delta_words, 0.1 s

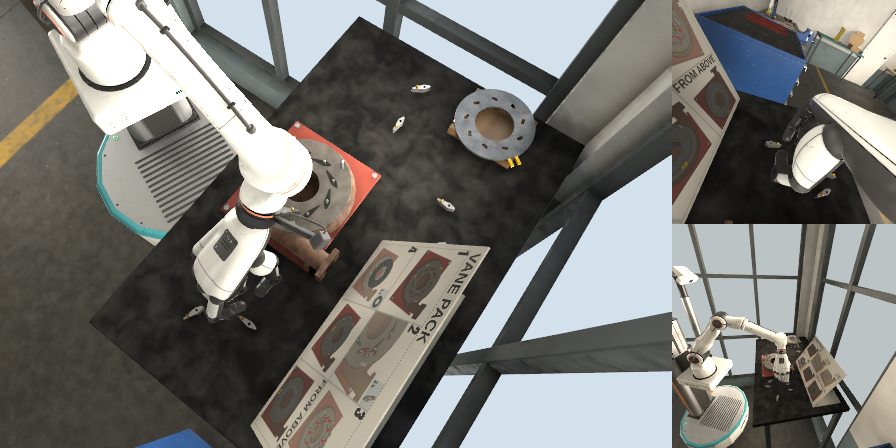R -153 816 132, 9 97 -21, -78 -6 -62, 9, tips 25 45 155, 25 89 157, 9 61 105, -14 57 94, -31 55 85. Base. Camera 881, 0 95 32, 100 0 0

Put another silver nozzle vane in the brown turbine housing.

R left 7 down 24 near 21 tipnear 1 cw 3 close 1t500500500i500500500m500501500r500500500l501500499
